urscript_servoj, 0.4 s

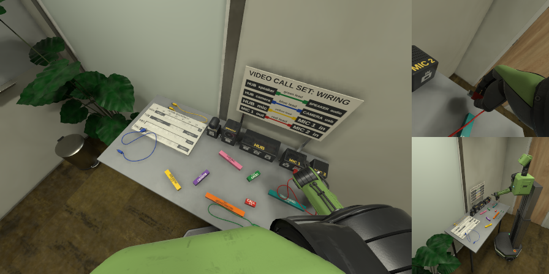R joints -19 36 90 -97 128, 210 -500 81, -6 -10 -99, -55 -83 12, 12, tips 15 33 124, 23 59 125, 6 60 125, -10 43 56. Torso joints 932. Base. Head -9 57. Camera 119 -11 845, 53 -8 -84, -15 -99 0
servoj([-0.3382, 0.6261, 1.5789, -1.6978, 2.2283])
rq_move(224)
set_thumb([0.015, 0.033, 0.124])
set_index([0.023, 0.059, 0.125])
set_middle([0.006, 0.060, 0.125])
set_ring([-0.010, 0.043, 0.056])
set_torso([0.932])
set_base([0.000, 0.000, 0.0000])
set_head([-0.1495, 0.9998])

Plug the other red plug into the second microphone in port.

servoj([-0.2146, 0.5844, 1.3441, -1.5250, 2.2421])
rq_move(255)
set_thumb([0.016, 0.054, 0.117])
set_index([0.022, 0.049, 0.121])
set_middle([0.006, 0.050, 0.120])
set_ring([-0.010, 0.042, 0.057])
set_base([0.000, 0.000, -0.0005])
set_head([-0.1475, 1.0000])
